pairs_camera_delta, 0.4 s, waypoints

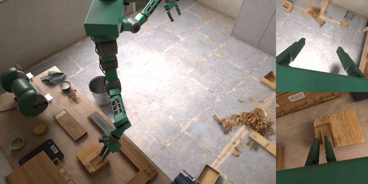R -207 374 1260, -51 83 24, -68 -56 47, 16. L 326 -645 1910, 48 77 42, -63 63 -45, 104. Base. Camera 2147, -1 -64 -77

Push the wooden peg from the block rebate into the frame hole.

R: position x=-3 y=+8 z=+6 rotation rx=+0.0 ry=-0.2 rz=-0.2 | L: position x=+0 y=+0 z=+0 | base forward=+0 left=+0 turn_left=+0.0
